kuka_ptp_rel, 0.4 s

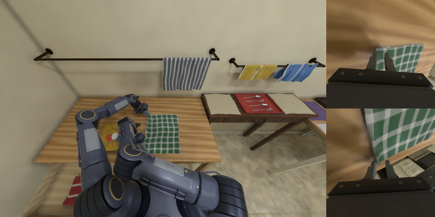R joints -72 100 -56 59 46 93 33, 332 139 856, -37 -41 -83, -1 -89 45, 25. L joints 27 77 48 59 -48 56 15, 638 138 854, 8 -46 -89, 0 -89 46, 20. Torso joints 587. Base. Head 0 49. Camera 52 3 1598, 66 0 -75, 0 -100 0

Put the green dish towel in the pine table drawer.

R: PTP_REL {A1 -3.52, A2 -5.93, A3 -0.83, A4 7.50, A5 1.88, A6 -4.71, A7 -8.18}
L: PTP_REL {A1 -3.19, A2 -4.24, A3 -2.66, A4 -0.16, A5 -0.40, A6 4.43, A7 5.61}
L: GRIP(24.7)
